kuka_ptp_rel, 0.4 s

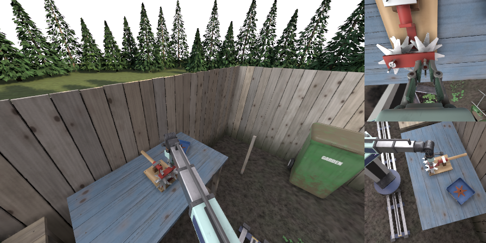R joints -36 95 127 127 0 -96 -22, 625 417 150, -1 0 -100, 85 -53 0, 17. Torso joints 663. Base. Camera 43 192 840, 85 21 -48, 24 -97 0

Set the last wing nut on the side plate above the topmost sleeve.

PTP_REL {A1 0.07, A2 -0.32, A3 -0.4, A4 -0.4, A5 0.00, A6 0.32, A7 -0.07}
GRIP(0.0)
